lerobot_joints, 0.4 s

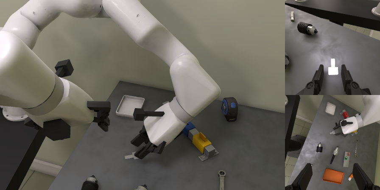R joints 31 -19 1 130 21 46 -79, 434 -39 1058, 20 43 -88, 96 10 27, 89. L joints -12 53 30 78 3 92 -143, 523 160 803, -67 -28 -69, -37 93 -1, 42. Camera 628 -500 1528, -12 77 -62, 99 14 -1
{"right_j1.pos": 31.4, "right_j2.pos": -18.6, "right_j3.pos": 1.2, "right_j4.pos": 129.9, "right_j5.pos": 21.1, "right_j6.pos": 46.0, "right_j7.pos": -78.8, "right_grip.pos": 100, "left_j1.pos": -11.6, "left_j2.pos": 52.9, "left_j3.pos": 30.4, "left_j4.pos": 78.0, "left_j5.pos": 3.1, "left_j6.pos": 91.7, "left_j7.pos": -143.2, "left_grip.pos": 47}

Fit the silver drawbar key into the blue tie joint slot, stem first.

{"right_j1.pos": 31.4, "right_j2.pos": -18.6, "right_j3.pos": 1.1, "right_j4.pos": 129.9, "right_j5.pos": 21.1, "right_j6.pos": 46.1, "right_j7.pos": -78.8, "right_grip.pos": 100, "left_j1.pos": -10.2, "left_j2.pos": 62.0, "left_j3.pos": 30.1, "left_j4.pos": 65.9, "left_j5.pos": 4.7, "left_j6.pos": 102.4, "left_j7.pos": -142.6, "left_grip.pos": 47}
